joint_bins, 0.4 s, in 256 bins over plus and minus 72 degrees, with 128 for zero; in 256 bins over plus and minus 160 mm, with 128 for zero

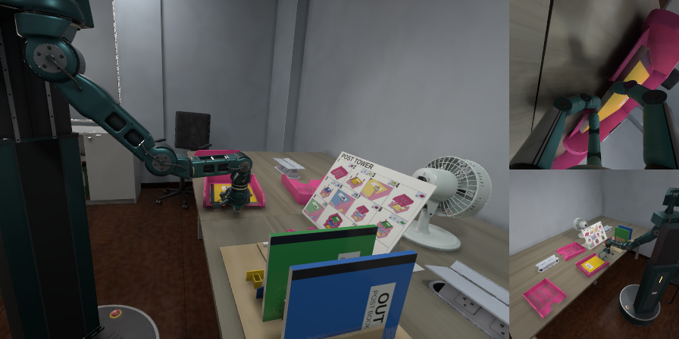R joints -50 36 56 5 -91 -76, 334 469 768, -41 57 -71, -41 57 71, 39, tips 0 2 145, 36 21 152, -35 20 152. Torso joints 624. Base. Camera 818 -398 1211, -41 87 -27, 89 44 7

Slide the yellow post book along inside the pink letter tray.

125 130 123 128 131 130 68 128 128 128 128 128 128 128 128 128 128 128 128 128
